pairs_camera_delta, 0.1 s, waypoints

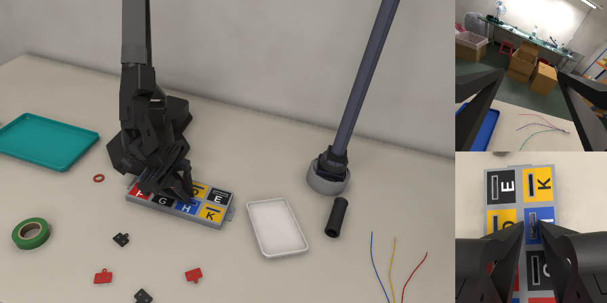R -90 100 690, 43 77 46, -30 61 -74, 18. L 619 219 291, -32 70 -64, -88 -47 -8, 66. Camera 565, 9 -75 -65

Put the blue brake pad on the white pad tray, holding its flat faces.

R: position x=-2 y=+1 z=-2 rotation rx=-0.1 ry=+0.1 rz=+0.2 grip=-18 | L: position x=+0 y=+0 z=+0 rotation rx=+0.0 ry=+0.0 rz=+0.0
